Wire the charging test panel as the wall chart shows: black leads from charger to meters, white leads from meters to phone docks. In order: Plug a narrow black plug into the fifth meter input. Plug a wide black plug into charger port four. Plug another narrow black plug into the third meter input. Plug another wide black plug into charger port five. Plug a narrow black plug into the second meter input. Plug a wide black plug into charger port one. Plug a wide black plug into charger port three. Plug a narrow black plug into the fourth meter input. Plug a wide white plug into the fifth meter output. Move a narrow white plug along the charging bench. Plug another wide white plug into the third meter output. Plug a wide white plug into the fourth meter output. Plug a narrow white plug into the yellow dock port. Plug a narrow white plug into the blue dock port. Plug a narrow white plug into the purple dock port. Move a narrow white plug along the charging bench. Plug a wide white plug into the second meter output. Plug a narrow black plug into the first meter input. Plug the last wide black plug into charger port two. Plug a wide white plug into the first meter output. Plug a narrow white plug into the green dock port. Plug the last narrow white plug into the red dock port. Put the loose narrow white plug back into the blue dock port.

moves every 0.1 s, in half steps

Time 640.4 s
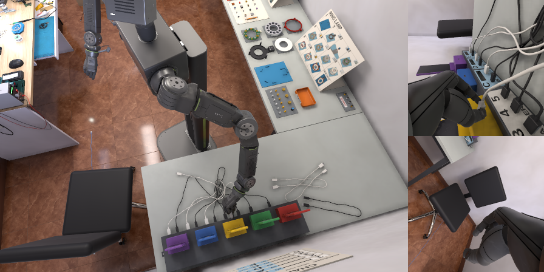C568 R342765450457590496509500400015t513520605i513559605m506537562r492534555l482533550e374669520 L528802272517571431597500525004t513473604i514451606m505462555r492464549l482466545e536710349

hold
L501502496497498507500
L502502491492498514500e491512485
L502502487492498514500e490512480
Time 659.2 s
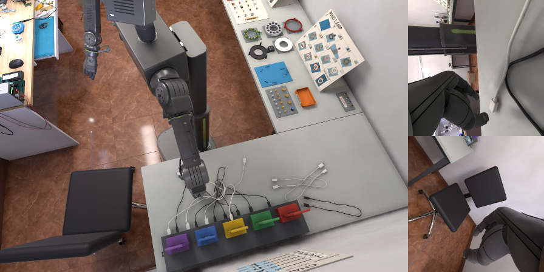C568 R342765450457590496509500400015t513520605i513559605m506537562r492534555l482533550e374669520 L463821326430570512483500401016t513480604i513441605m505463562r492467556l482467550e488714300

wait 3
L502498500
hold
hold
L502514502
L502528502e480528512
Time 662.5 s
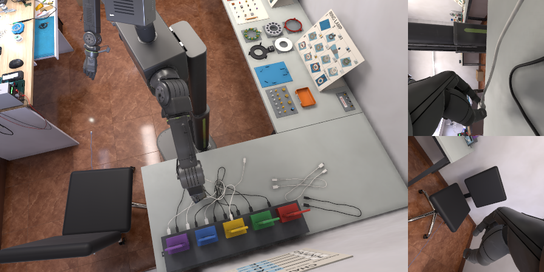C568 R341765450457590496509500400015t513520605i513559605m506537562r492534555l482533550e374669520 L464816323431571518490514402004t512473604i513451605m505463556r492467551l482467546e487714299

L531382459496448503500t501491497i501508497l500499498
L538386446496440501500t501490497i502510497m500500498r500499498
L541398439496434501500t501489496i502511496r500499498
L539422441496432501500t501488496i502511496m500499498l500499499
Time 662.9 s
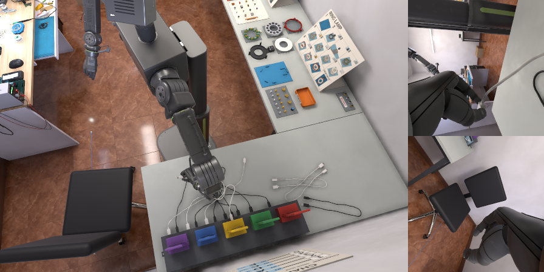C568 R342765450457590496509500400015t513520605i513559605m506537562r492534555l482533550e374669520 L469799316430571496517512402003t512472604i514451605m505463554r492466549l482466544e502694297

L534448446496430501500
L529470451494432499500r499499499l500499499
L529482451495432497500
L531490451495432497500
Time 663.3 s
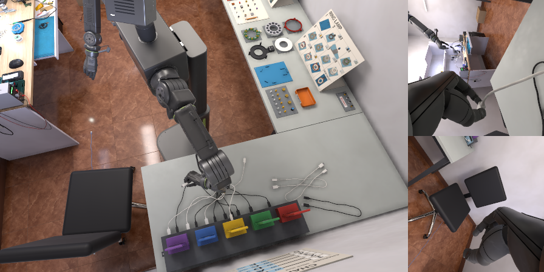C568 R342765450457590496509500400015t513520605i513559605m506537562r492534555l482533550e374669520 L475790304440571464559509420003t512472604i514452605m505462553r491464547l482465543e507686299

L533494449495432497500
L530498447495432497500
L529502450495432497500
L527504450495432495500
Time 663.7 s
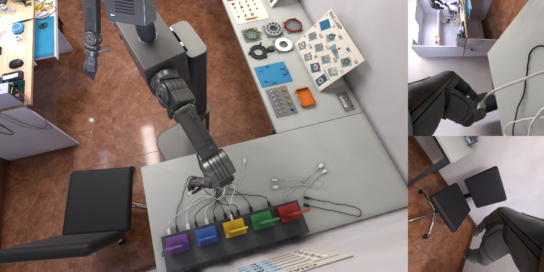C568 R342765450457590496509500400015t513520605i513559605m506537562r492534555l482533550e374669520 L481789295460571442586506449003t512472604i514452605m505462553r491464547l482465543e508685299

L528508448497432494500
L536516432497432494500
L543528418499432496500
L542534414499438496500
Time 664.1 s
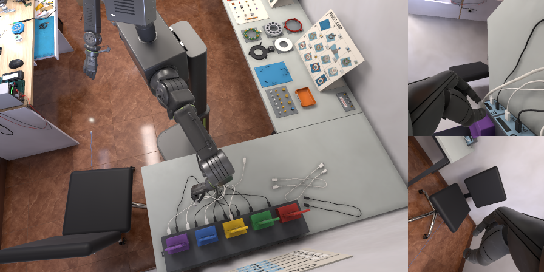C568 R342765450457590496509500400015t513520605i513559605m506537562r492534555l482533550e374669520 L488792283488571431599503486003t512472604i514452605m505462553r491464547l482465543e507687299

L534538422499446496500
L525536432499458496500
L517534442499466496500
L514530446500472498500
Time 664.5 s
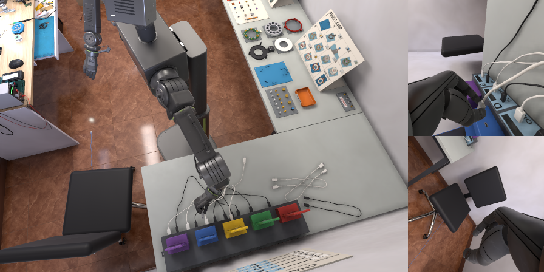C568 R342765450457590496509500400015t513520605i513559605m506537562r492534555l482533550e374669520 L494798271509571430599501514003t512472604i514452605m505462553r491464547l482465543e505693298

L511528451500476498500
L506520466500484498500
hold
hold
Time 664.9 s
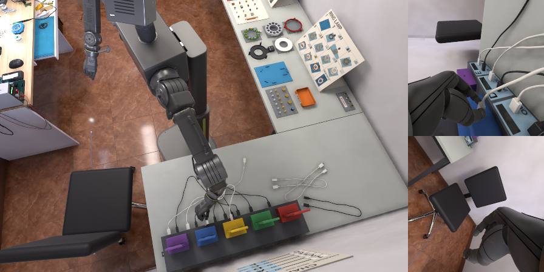C568 R342765450457590496509500400015t513520605i513559605m506537562r492534555l482533550e374669520 L495802264518571432597500525003t512472604i514452605m505462553r491464547l482465543e503696298

Lt502493498i501507497
Lt501496499i500504499m500501501
Lm500501502r500500501l500501501
hold
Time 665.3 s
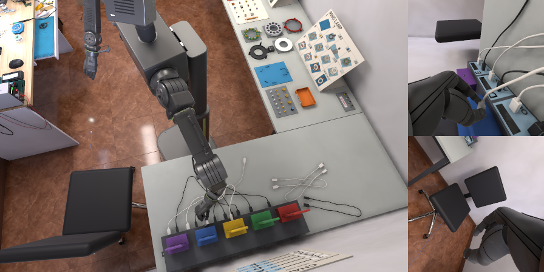C568 R342765450457590496509500400015t513520605i513559605m506537562r492534555l482533550e374669520 L495802264518571432597500525004t512473604i513451606m505463553r491464547l482465543e503696298

Lm500500502r500500502l501501502
L500498500500500502500
L497498494503498506500
L496498489505498507500
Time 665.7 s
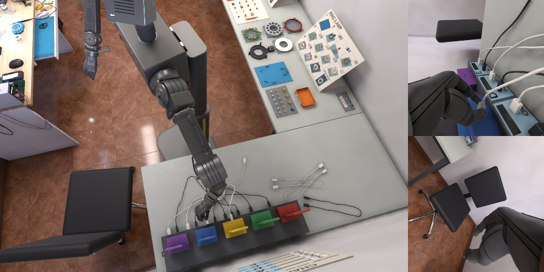C568 R342765450457590496509500400015t513520605i513559605m506537562r492534555l482533550e374669520 L495802263517572432597501525004t512473604i513451606m505463555r491464549l482466545e503696298

L496500491505498505500
hold
L499502494
L498502492
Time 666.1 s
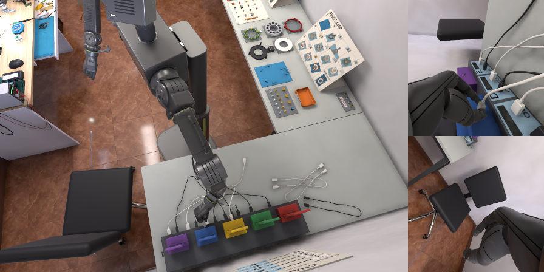C568 R342765450457590496509500400015t513520605i513559605m506537562r492534555l482533550e374669520 L495802262516573434597502526004t512473604i513451606m505463555r491464550l482466545e503696298

L498502488
L498502490
L500500492
L503500493
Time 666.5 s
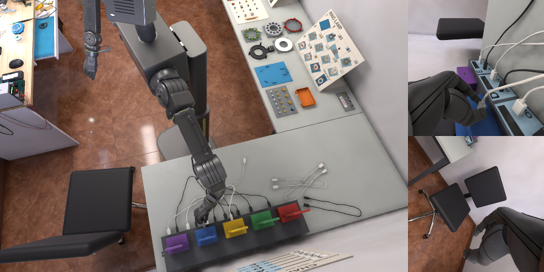C568 R342765450457590496509500400015t513520605i513559605m506537562r492534555l482533550e374669520 L494803261516573434597502526004t513473604i513451606m505463555r491464550l482466545e502697298

Lt500494499i501506498
Lt499493498i501508497r500500499l500500499
Lt499491498i501509497m500500499r500500498
Lt499490497i501509497m500500498
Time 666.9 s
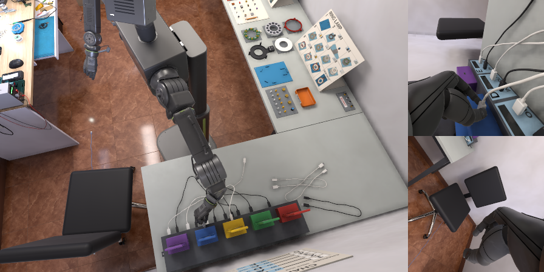C568 R342765450457590496509500400015t513520605i513559605m506537562r492534555l482533550e374669520 L494803260516573434597502526003t513473604i513452605m505463555r491464548l482466544e502697298

Lt499489496i502510496l500499499
Lt500484494i503515494
L504496497t501474488i505525487
Lt503469484i506529482
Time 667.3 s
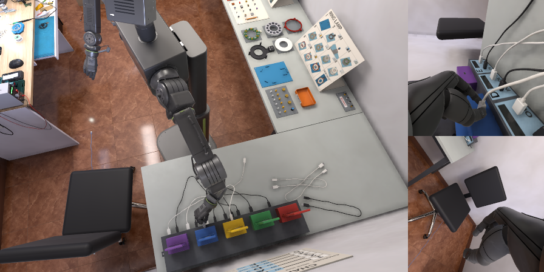C568 R342765450457590496509500400015t513520605i513559605m506537562r492534555l482533550e374669520 L495803260516573434597502526002t513471604i514452605m505463553r491464548l482465543e502697298

Li505530482
L501498496r500499499
L503498495
L503498493500502500500t503470484
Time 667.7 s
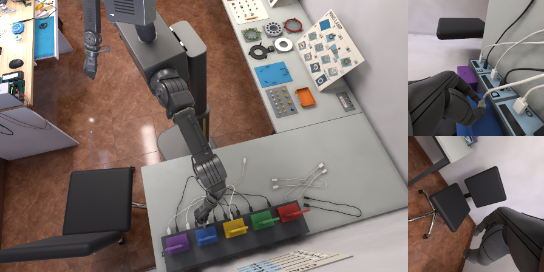C568 R342765450457590496509500400015t513520605i513559605m506537562r492534555l482533550e374669520 L495802260516573434597502526001t513471604i514452605m505463553r491464547l482465543e502696298

L504498491500502498500
L506500489499504496500
L506500487499504496500
L506500487501504496500
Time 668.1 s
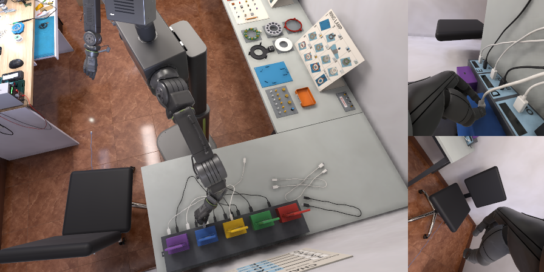C568 R342765451457590496509500400015t513520605i513559605m506537562r492534555l482533550e374669520 L495802260516573434597500524001t513471603i514452605m505463553r491464547l482465543e502696298

L507500484501504496500
L509500482501504496500
L508500480499504496500
L508500480499504496500
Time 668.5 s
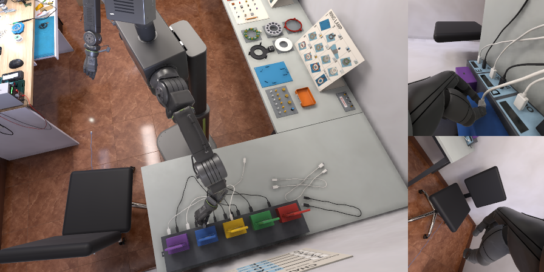C568 R341766451457590496509499400015t513520605i513559605m506537562r492534555l482533550e374669520 L495802259516574434598498521001t514471603i514452605m505463553r491464547l482465543e503695298

hold
hold
L508502486
Lt500471485i506531481m500500499
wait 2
L504500491
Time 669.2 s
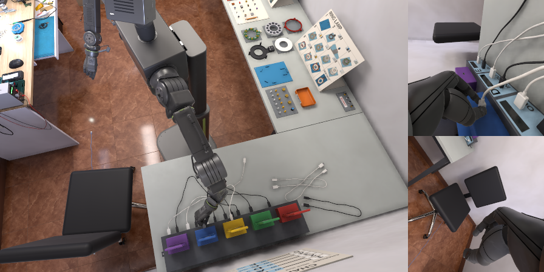C568 R341766451457590496509499400015t513520605i513559605m506537562r492534555l482533550e374669520 L495802259516574434598497520001t515471603i514452605m505463552r491464547l482465543e503695298

L504500497
L500500502
L499498506
hold
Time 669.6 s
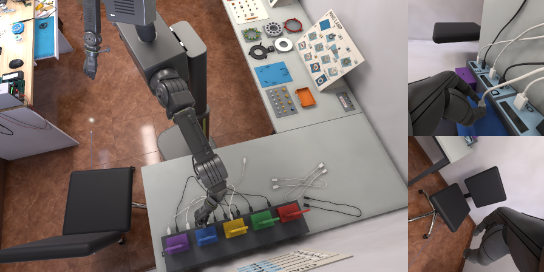C568 R342765450457590496509500400015t513520605i513559605m506537562r492534555l482533550e374669520 L495802259516573434598497520001t513471604i514452605m505463552r491464547l482465543e503695298

hold
hold
Lt499474488i505527485
Lt499487495i502514494
Lt501500500i499500500
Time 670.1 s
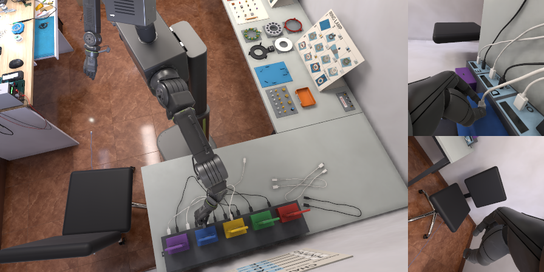C568 R342765450457590496509500400015t513520605i513559605m506537562r492534555l482533550e374669520 L495802259516573434598497520002t513471604i513452605m505463552r491464547l482465543e503695298

Lt500501500i500499500
Lt500501500i500499500
Lt500501500i500498500
Lt500502500i500497500
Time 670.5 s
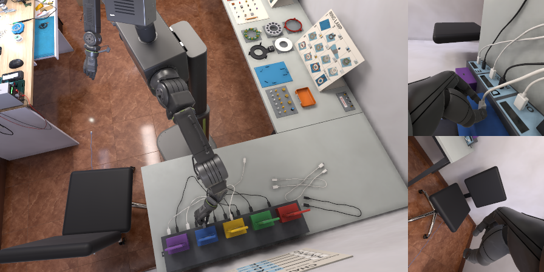C568 R342765450457590496509500400015t513520605i513559605m506537562r492534555l482533550e374669520 L495802259516573434598497520005t513474604i513450605m505463552r491464547l482465543e503694298

Lt500508500i500492500m500500502r500500502l500500502
L500500502t499507500m500501506r500502505l501502504
Lt499505500m500501504r500501503l500501503
Lm500500505r500502505l501502503
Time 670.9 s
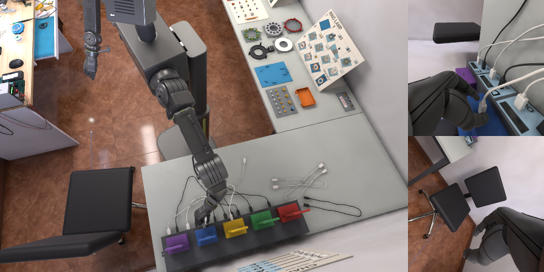C568 R342765450457590496509500400015t513520605i513559605m506537562r492534555l482533550e374669520 L495802259516573434598497520015t513480604i513442605m505464557r491465551l482466546e503695298

Lm500500505r500501504l501501503
Ll501501503
Lm500500502
Li499500500m500500501r500500501l500500501
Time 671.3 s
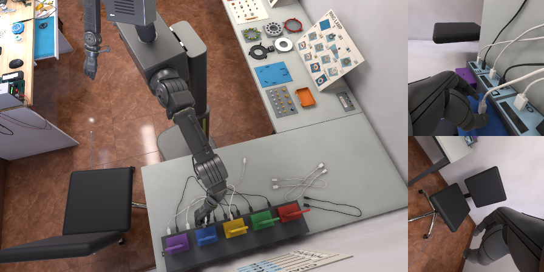C568 R342765450457590496509500400015t513520605i513559605m506537562r492534555l482533550e374669520 L495802259516573434598497520016t512481604i513441605m505464561r492466555l482467549e503695298

L498486513m500500501
L496468529
L499456547500494500500
L505452558500484502500
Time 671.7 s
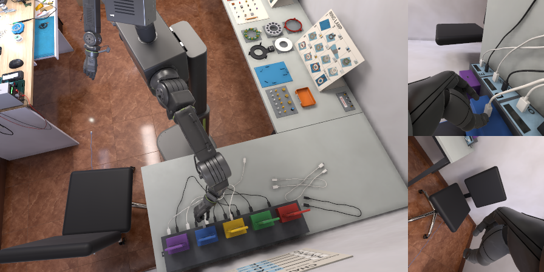C568 R342765450457590496509500400015t513520605i513559605m506537562r492534555l482533550e374669520 L494797264517573434597497522016t512481604i512441605m505464562r492466555l482467550e505690298

L519460564502466502500
L529468566502450502500
L541478565502436502500
L548482566502432502500
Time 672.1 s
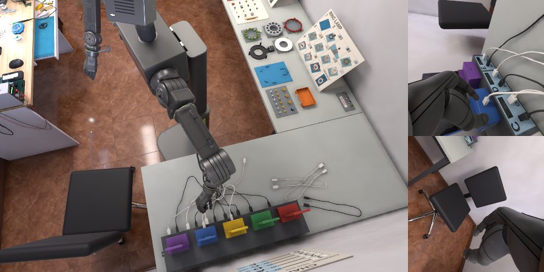C568 R342765450457590496509500400015t513520605i513559605m506537562r492534555l482533550e374669520 L500792276535574443587498550016t512481604i512441605m505464562r492466555l482467550e508684299

L554486569502430502500
L557488572502430502500
L557492570500428502500
L551494565500428502500
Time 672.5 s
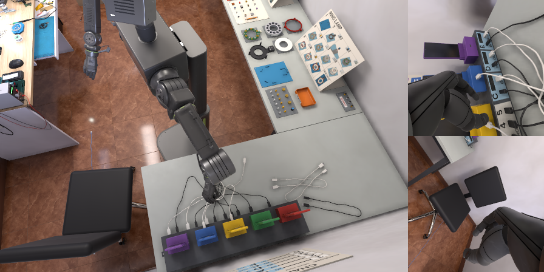C568 R342765450457590496509500400015t513520605i513559605m506537562r492534555l482533550e374669520 L509790287552576460563498577016t512481604i512441605m505464562r492466555l482467550e508685299

L548496558500430502500
L546498556500430502500
L550498556500430502500
L550498559500428502500
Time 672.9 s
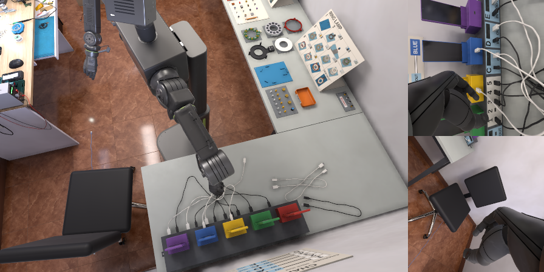C568 R342765450457590496509500400015t513520605i513559605m506537562r492534555l482533550e374669520 L517789297562576484527498596016t512481604i512441605m505464562r492466555l482467550e507687299

L553498561499428504500
L553500563498428502500
L555502561498430502500
L554504559498430502500
